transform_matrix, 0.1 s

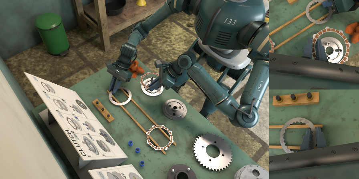R 565 -168 20, 58 11 -80, 19 -98 0, 13. L 450 -21 93, 49 -36 -79, -70 -70 -12, 10. Base. Camera 886 377 889, -38 -45 -81, -77 64 0
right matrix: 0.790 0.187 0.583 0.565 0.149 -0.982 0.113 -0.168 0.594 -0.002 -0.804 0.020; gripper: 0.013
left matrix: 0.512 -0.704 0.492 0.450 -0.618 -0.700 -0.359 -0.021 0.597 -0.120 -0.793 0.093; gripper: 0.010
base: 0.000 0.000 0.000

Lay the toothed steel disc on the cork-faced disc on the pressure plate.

right matrix: 0.790 0.187 0.584 0.565 0.149 -0.982 0.113 -0.168 0.595 -0.003 -0.804 0.020; gripper: 0.000
left matrix: 0.468 -0.745 0.476 0.437 -0.649 -0.655 -0.386 -0.031 0.599 -0.128 -0.790 0.082; gripper: 0.000
